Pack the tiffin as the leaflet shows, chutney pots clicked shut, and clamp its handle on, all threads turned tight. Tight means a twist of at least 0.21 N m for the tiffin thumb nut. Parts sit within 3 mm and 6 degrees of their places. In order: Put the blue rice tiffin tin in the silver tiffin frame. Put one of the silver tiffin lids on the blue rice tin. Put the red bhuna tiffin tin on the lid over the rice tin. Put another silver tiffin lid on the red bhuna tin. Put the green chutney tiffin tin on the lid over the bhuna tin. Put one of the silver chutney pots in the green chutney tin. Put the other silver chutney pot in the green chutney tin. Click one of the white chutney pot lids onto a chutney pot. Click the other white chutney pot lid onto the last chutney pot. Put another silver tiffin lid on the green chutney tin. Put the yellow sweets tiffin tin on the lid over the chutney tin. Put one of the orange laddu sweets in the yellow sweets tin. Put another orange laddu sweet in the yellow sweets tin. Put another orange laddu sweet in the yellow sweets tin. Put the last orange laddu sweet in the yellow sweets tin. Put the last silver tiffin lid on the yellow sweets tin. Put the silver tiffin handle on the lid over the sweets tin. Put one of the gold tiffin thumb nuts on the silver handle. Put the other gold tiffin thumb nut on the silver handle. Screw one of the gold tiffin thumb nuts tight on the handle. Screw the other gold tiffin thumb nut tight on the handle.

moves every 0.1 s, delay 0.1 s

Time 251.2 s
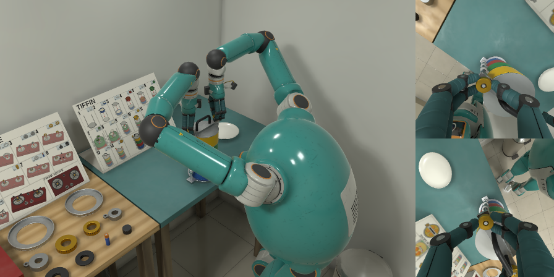C534 R513708597500600500536500407018t500482645i512518646m488517646e561656652 L489710570500600500518500598018t500518645i512483646m488482646e466663500

R500500500500500500500t500511496i500492497m500492497 Lm500506498
Rt500508497i500494498m500494498 Lt500494498i500505499m500504499
R500500500500498500500t500503499i500498499m500498499 L500500500500498500500t500498499i500502499m500501499
R500500500500494500500t500499500i500501500m500501500 L500500500500494500500t500501500i500499500m500499500
R500500500500487500500t500498500i500502500m500502500 L499500500500488499500t500502500i500498500m500498500
R500500500500479500500t500498500i500502500m500502500 L499500500500479499500t500502500i500497500m500497500
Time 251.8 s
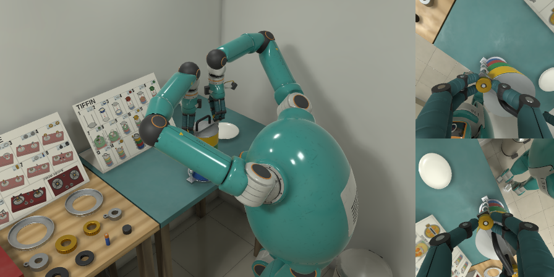C534 R513707597500600500538500408020t500481645i512519646m488518646e561657653 L489710570500600500515500599021t500519645i512482646m488481646e467663500

R499500499500465500500m500502500e497503501 L500500500500465500500m500498500
R499500499500453499500 L500500500500453500500t500501500
R500500499500447499500 L500500499501447500500t500501500i500499500
R500501499500447500500t500499500i500501500e495508502 L499500499501447499500t500502500i500499500
R500500500500447500500 L499499500500447499500i500499500m500499500
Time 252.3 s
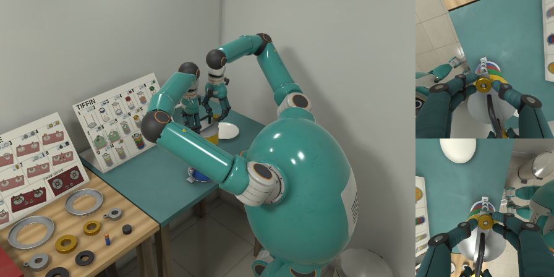C534 R513708596500600500590500456025t500479645i512521646m488521646e558660654 L489710570500600500446500584026t500522645i512479646m488479646e468658498

R500499500500450500500t500499500m500501500 L500499500500450500500e508486498
R500500500500469500500t500499500 L501499500500469500500i500499500
R500500500500490500500t500499500i500501500 L500500499500490500500
R500500499500498499500t500499500
L500500500500500500500
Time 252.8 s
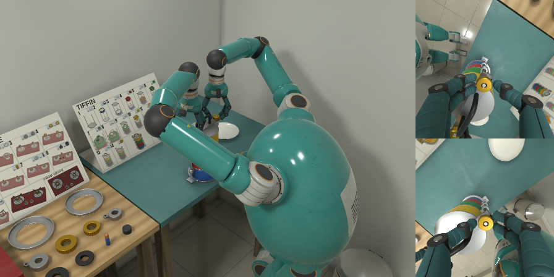C534 R513707596499600501597501522027t500478645i512522646m488522646e557663654 L489710570500600500405500531028t500523645i512478646m488478646e471653497

hold
Rt500504500i500497500m500497500 Lt500496500i500504500m500503500
R500500500500503500500i500496500m500496500 L500500500500503500500m500504500
R500500500500506500500i500496500 L499500500500506500500t500496500i500504500
R500500500500512500500t500503499i500498500m500499500 L499500500500512500500m500501500
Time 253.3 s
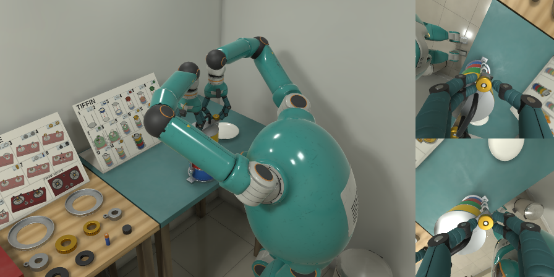C534 R513707596500600501598500521024t500479645i512521646m488520646e556663654 L489709570500600500406500533024t500521645i512480646m488480646e471654497

R500500500500521501500t500511496i500493498m500493498e505494499 L500500500500521500500t500490497i500507498m500507498
R500500500500535501500t500518492i500487495m500487495 L500501500500535500500t500483493i500513495m500513496
R500500500500547500500i500487495 L501501500500547500500i500513495m500513495
R500500500500552500500t500517493i500487495m500488496e506490497 L501500500499552501500t500485494i500512496m500513496
R501499500501554501500t500515494i500488496m500489497 L500500500499554501500t500487495i500510497m500511497
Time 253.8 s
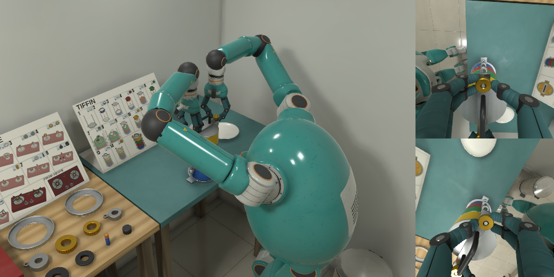C534 R513708596500600500595500468018t500482644i512518646m488517645e558661654 L489710570501600501435500576019t500518645i512483646m488482646e469658498

R501499500501554501500 L500500500500554501500i500509497m500510497
R501500500500550500500e505492497 L500500499500549500500t500488495m500509497
R500499500500531500500t500514495i500490497m500491497 L500500499500530500500t500489496i500508498
L500500499500511500500t500490496i500507498m500508497
Rt500513495i500491497m500492497
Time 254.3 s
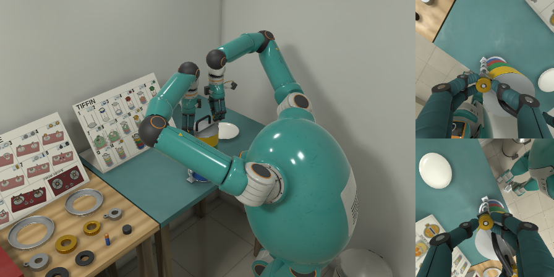C534 R513708597500600500536500407018t500482645i512518646m488517646e561656652 L489710570500600500517500598019t500518645i512483646m488482646e466664500

Rt500512495 Lt500490497m500507498
Rt500511496i500492498m500493498 Li500506498
Rt500510497m500494498 Lt500492497i500505498m500506498
Ri500493498 Lt500493498i500504499m500504499
R500499499t500509497 Lt500494498i500503499
Ri500494498m500495498
Rt500507497i500495498m500496498
Rm500497499 Lm500504499
Rt500506498i500496499
R500500499500499500500t500503499i500498499m500498499 L499500500500499500500t500497499i500502500m500502500
R500500499500497500500t500501500i500500501m500499500 L499501500500496500500t500499500i500501500m500501500
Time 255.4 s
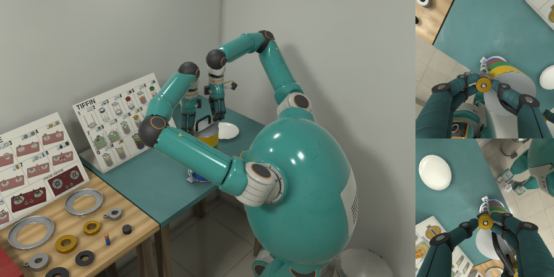C534 R513707597500600501535501406020t500481645i512518646m488518646e561656652 L489709570500600500519500598020t500519645i512482646m488482646e466664500

R500500499500491500500t500499500i500502500m500501500 L500501500500491500500t500502500i500498500m500499500
R500500499500484500500t500498500i500503500m500503500 L500500499500485500500t500503500i500497500m500497500
R499500499500473500500t500498500m500504500 L499500500500473500500t500503500i500497500e503491496
R499500499500459499500i500502500m500503500e497504502 L499500500500458500500
R500500500500450499500 L500500500500449500500i500498500
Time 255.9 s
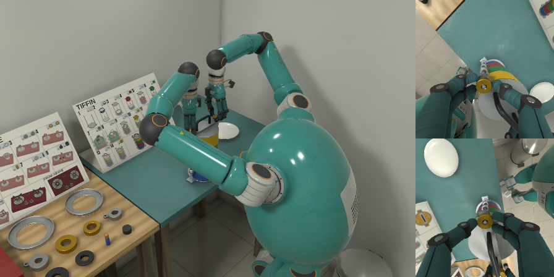C534 R513708596500600501565501424025t500478646i512521646m488520646e560657653 L489710570500600500484500599026t500522646i512480646m488479647e467662500

R500500500499446500500t500499500i500501500 L500499499501447500500t500501500
R500501500499446499500m500501501e495511504 L500500499501447499500
R500500500500447499500 L500500500501447499500
R500499499500459500500t500499500 L500500500500458499500e507488498
R500499499500480500500 L500499500500480500500
